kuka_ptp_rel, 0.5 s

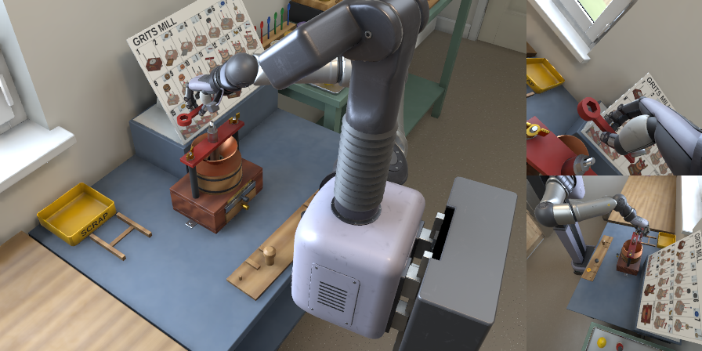R joints 121 83 60 113 -124 -54 52, 529 -337 1053, 21 -5 -98, 96 -19 21, 9, tips 12 28 104, 21 49 105, 5 49 105, -9 36 47. Torso joints 815. Base. Camera -55 506 1795, 32 -65 -69, -90 -44 -1

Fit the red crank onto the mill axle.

PTP_REL {A1 0.48, A2 8.99, A3 -0.62, A4 2.31, A5 0.12, A6 0.46, A7 -7.03}
GRIP(0.0)
SET_index({index_x -0.2, index_y -2.1, index_z -0.9})
SET_ring({ring_x 0.0, ring_y 1.0, ring_z 0.1})
